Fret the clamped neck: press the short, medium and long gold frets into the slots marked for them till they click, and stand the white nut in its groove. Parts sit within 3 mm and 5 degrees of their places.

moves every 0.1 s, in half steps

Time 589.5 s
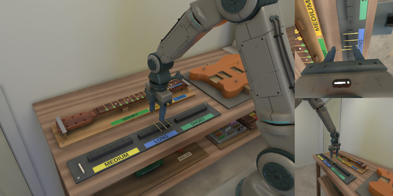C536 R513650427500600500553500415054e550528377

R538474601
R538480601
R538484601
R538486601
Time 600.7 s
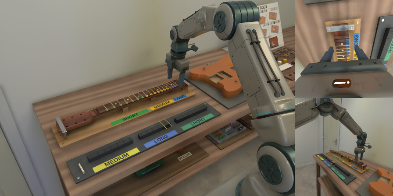C536 R536648481500600500553500415069e559549406

R474484408
R471492397
R472498392
R472502392
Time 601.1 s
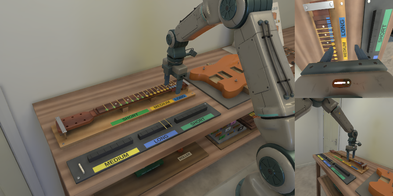C536 R530646461500600500553500415069e558537394

R471506394
R471510394
R471514394
R472522398
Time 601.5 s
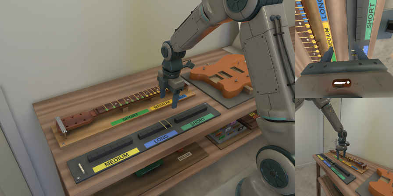C536 R524648438500600501553500415069e556529382

R474530402
R479538419499500501500
R485542445
R492542472
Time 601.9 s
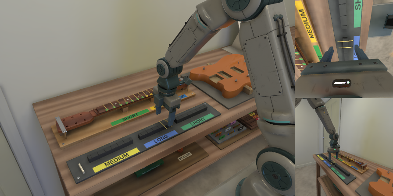C536 R520655422500600500553501415069e552527377

R497536489
R500524497
hold
hold
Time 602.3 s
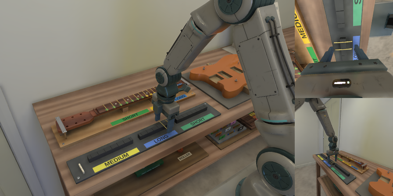C536 R519661420500600500553500415069e550530380

hold
hold
hold
R500500503
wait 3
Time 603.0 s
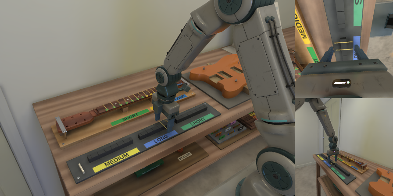C536 R519661420500600500553500415069e550530380

R500498500500500500460
R500498500500500500460
R500500500500500500460
R500500500500500500490
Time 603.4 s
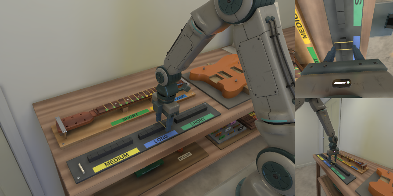C536 R519661420500600500553500415054e550530380

R500494500500500500490
R500482500500500500490
R504470510
R510460527e514488486
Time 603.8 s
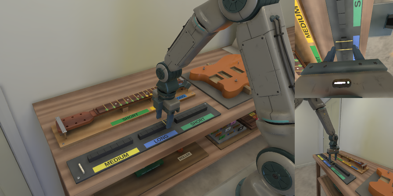C536 R520656422500600500553500415054e552528378

R517456551
R522460574
R528470591
R529478595
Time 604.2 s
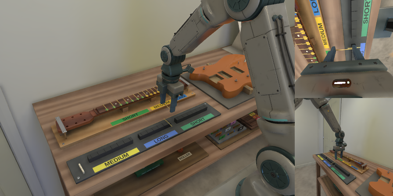C536 R524649438500600499553500415054e555528381

R529480595
R529484595
R531488596
R531490596
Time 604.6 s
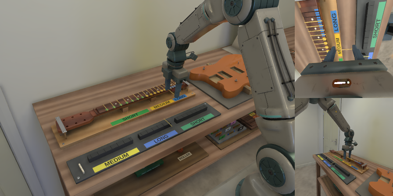C536 R530646458500600499553500415054e558534391

R531490596
R529494598
R528498593
R526500584
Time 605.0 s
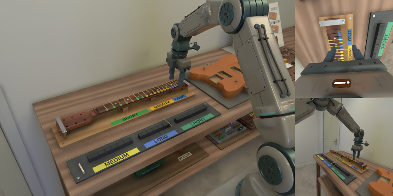C536 R536645477500600499553500415054e560544402

R521502567
R514506548
R508508528
hold
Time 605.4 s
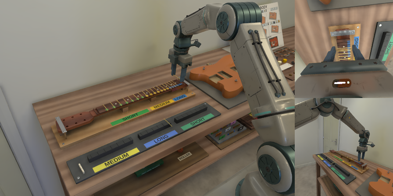C536 R539646486500600500553500416054e562551409

R501500501
R500500500501500499500
hold
R500500500
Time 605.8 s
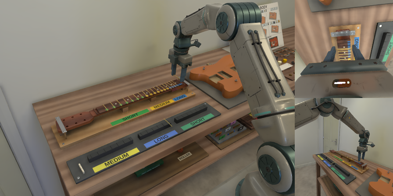C536 R539646486500600500553500416054e561552409

R500508500
R500524500
R499534501
R500530500
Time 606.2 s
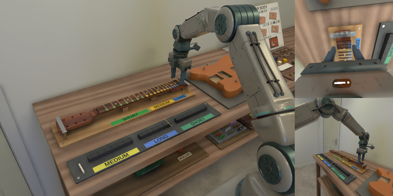C536 R539651487500600500553500416054e561553410

R500522500
R500518500
R500518500
R500520500
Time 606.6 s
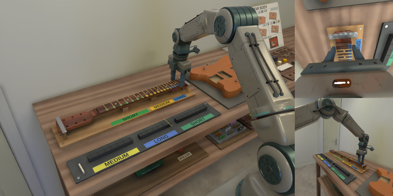C536 R539653486500600501554501416054e561555411

R500518500
R500504500
R500496500
hold
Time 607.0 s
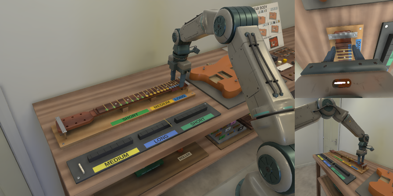C536 R539654486500600500553500416054e561555411

hold
R501494501500500500515
hold
R500496500
hold
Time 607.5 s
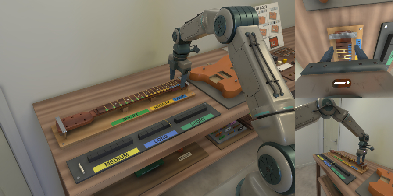C536 R539653487500600500553500415069e561555411

R500500500
R500488500
R499476496
R493470473
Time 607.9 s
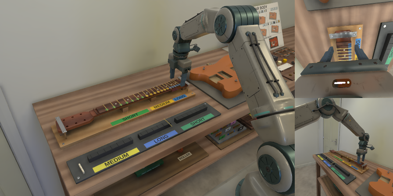C536 R539651486500600500553500415069e561553410

R488472448
R482480419
R476488402e488436439
R475494395e488440436
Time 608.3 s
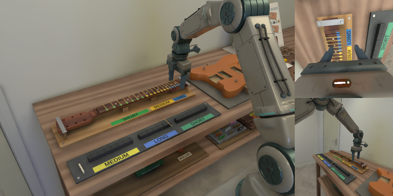C536 R536646471500600500553500415069e560542400

R475498395e490446439
R476504397e493454442
R476508397e492460446
R475514395e490466448
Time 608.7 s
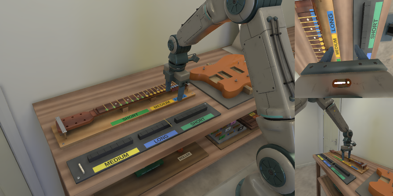C536 R531647450500600501553500415069e558532387

R475518398
R476526402
R479534411
R485540433
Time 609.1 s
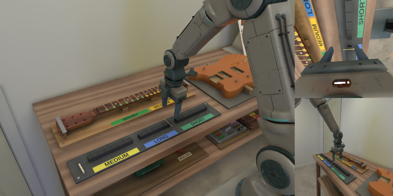C536 R526652429500600501553500415069e556527379

R490542459
R496540484499500501500
R499532496
R500516500
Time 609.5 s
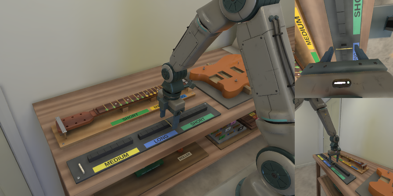C536 R525660424500600500553500415069e553529381

hold
hold
R501500501
hold
hold
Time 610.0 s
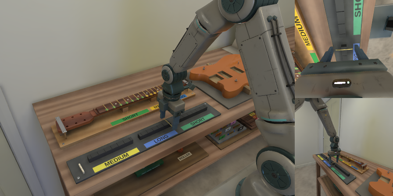C536 R525661424500600500553500415069e552530381

R500500500500500500460
R500500500500500500460
R500500500500500500460
R500500500500500500490
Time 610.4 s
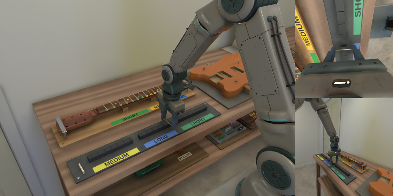C536 R525661424500600500553500415054e552530381

R500494500500500500490
R500482500500500500490
R503468511
R510456533
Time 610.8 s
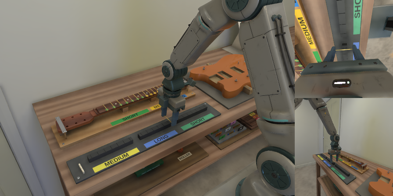C536 R525656425500600500553500415054e554528380

R517454559
R525458585
R528468602
R529476609
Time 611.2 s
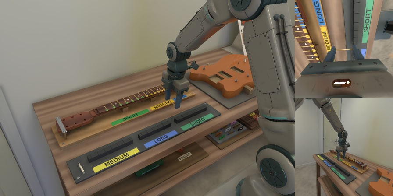C536 R530648443500600500553500415054e558529384

R529482609
R529484609
R531488610e503544554
R529492612
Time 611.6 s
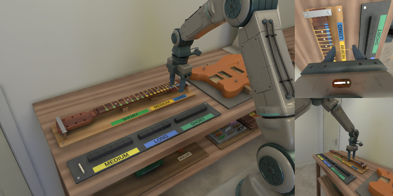C536 R536645466500600499553500415054e560537395

R528496605
R526498595
R521502578
R514508557
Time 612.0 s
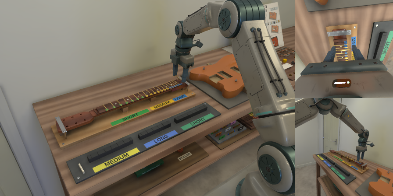C536 R541645485500600499553500415054e562549407

R507508533
R504504513
hold
hold
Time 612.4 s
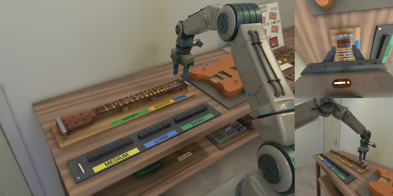C536 R542646488500600500553500415054e562552409

hold
hold
R499516501
R500530503
R500532503
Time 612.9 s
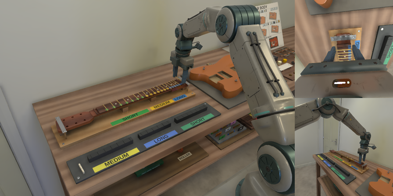C536 R542650488500600500553500415054e562554410

R500522500
R500518497
R500520500
R501520501
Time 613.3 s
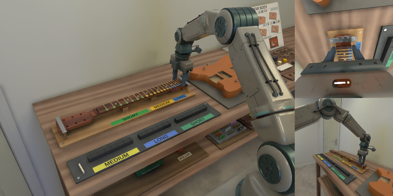C536 R542654488500600500553500416054e562556412

R500520500
R500508500
R500498500
R500494500
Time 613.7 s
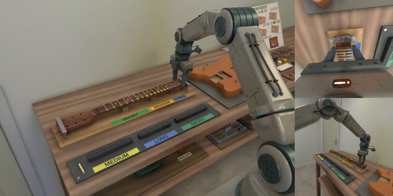C536 R542654488500600500553500415054e562556412

hold
hold
R501494501501500499510
hold
R500494500
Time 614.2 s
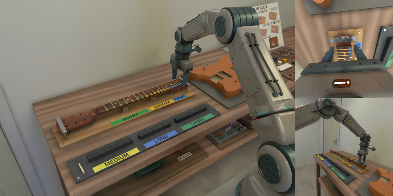C536 R542653488500600500553500415064e562555411

hold
R500496500
R500484500
R490476487
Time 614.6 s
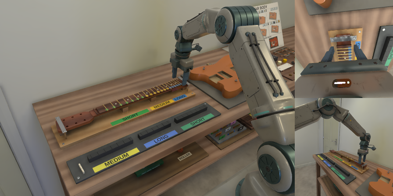C536 R542651488500600500553500415064e562555411

R473476465
R452480440
R440486422500498500500
R431492413
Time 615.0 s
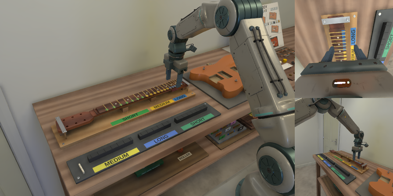C536 R531647475500600501554500416064e558546404

R430494409
R430496409
R431496411499498501500
R430498412
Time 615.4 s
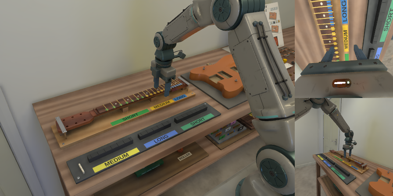C536 R517646456500600500555501416064e553538393

R430500412e466478452
R430500412
R431500411
R431500411500498500500
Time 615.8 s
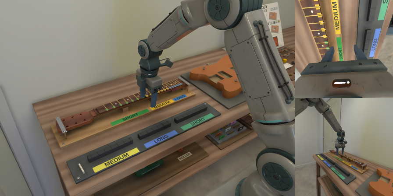C536 R502646438500600500555500416064e546534383

R431502411
R430502412
R430504412
R431504411
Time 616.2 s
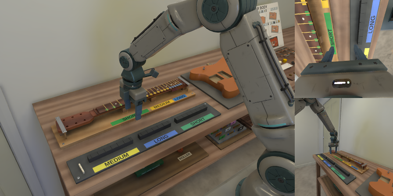C536 R488647419500600501555501417064e540532375

R431504411499498501500
R431504411
R431506411
R430508412500498500500
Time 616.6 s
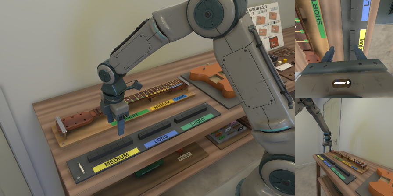C536 R473648401500600500556501417064e533532368

R430510412e455512460
R431512411
R431512411
R437516416
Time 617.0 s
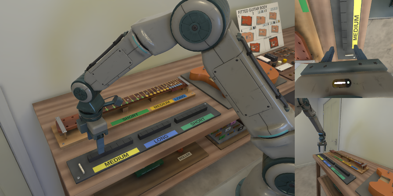C536 R459650382500600501557501418064e524535359

R442520425499498499500
R454522442
R468524462
R485518479
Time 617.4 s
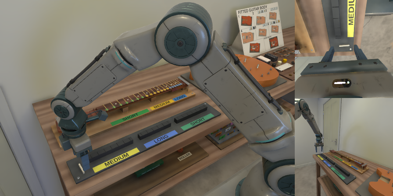C536 R450655371501600500558500418064e516540355

R494508491500500503500
hold
R501500501
hold
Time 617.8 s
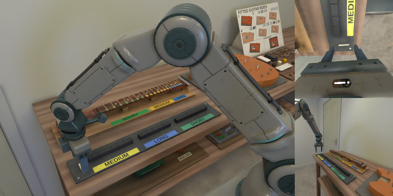C536 R450656371500600500558500418064e516541354

R500510500500500500488
R500524503500502500500
R500534503500504500500
R499530501
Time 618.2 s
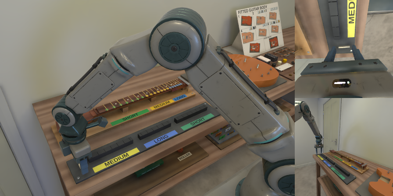C536 R450661371500600500556500417052e514543355

R501520499
hold
hold
hold
R500500500500500500460
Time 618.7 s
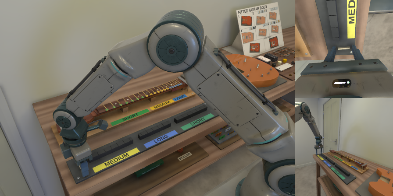C536 R450663371500600500556500417052e513544355

R500500500500500500460
R500500500500500500460
R500500500500500500490
R500494500500500500490
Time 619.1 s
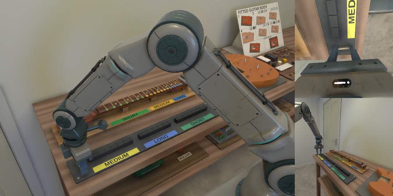C536 R450663371500600500556500417038e513544355

R500482500500500500490
R500464508
R503446523
R505440548
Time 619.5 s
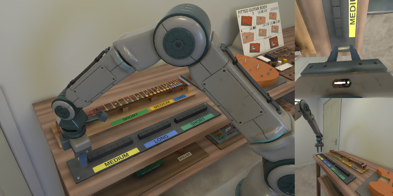C536 R450654374500600500556501417038e516541355

R505442576500502500500
R507454598
R507464606
R507474609500502500500
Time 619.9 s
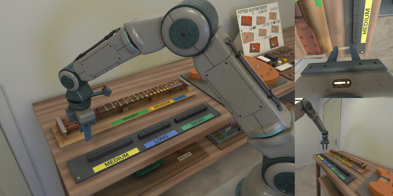C536 R451645394500600500555500417038e520540363

R507480612e501522544
R507488612500502500500
R507492612
R508500608500502500500
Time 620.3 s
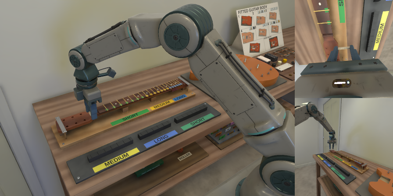C536 R452643417500600500554500416038e520546373

R507508598
R504514575
R503518551503502500500
R503516528
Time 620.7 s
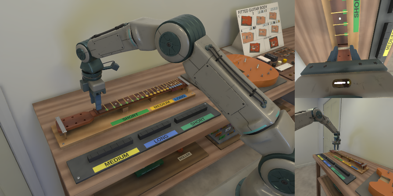C536 R453646431500600500553500415038e519554382

hold
R500502503500500500500
hold
hold
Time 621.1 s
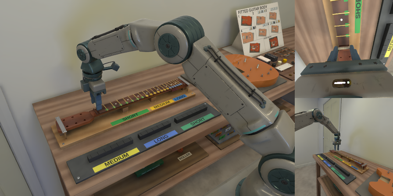C536 R453646432500600500553500415038e519555383

R499512499
R499522499
R499522499
R500514500
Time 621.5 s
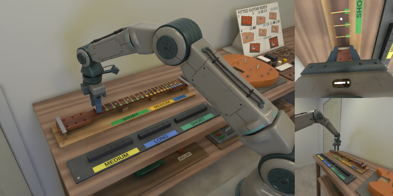C536 R453650432500600500553500415038e518556383

R501508499
R500508500
R500508500
R500508500
